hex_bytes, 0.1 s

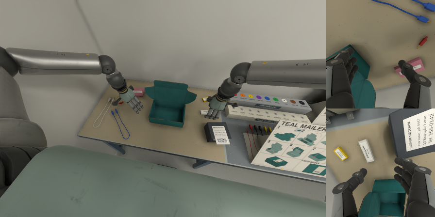R 292 568 364, 1 99 11, -23 11 -97, 65, tips 0 -42 145, 23 41 147, 0 41 147, -23 41 147. L -201 581 430, 11 99 10, -73 1 68, 100, tips 0 53 145, 23 -69 147, 0 -65 147, -23 -64 147. Base. Head 11 56. Camera 702, 0 83 56, 100 0 0

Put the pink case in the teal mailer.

86C7118577868067537A38008008008008008008008008008008008007FA89780780F8208D80BB80082B8018008008008007DB8008007EA800800800800800800
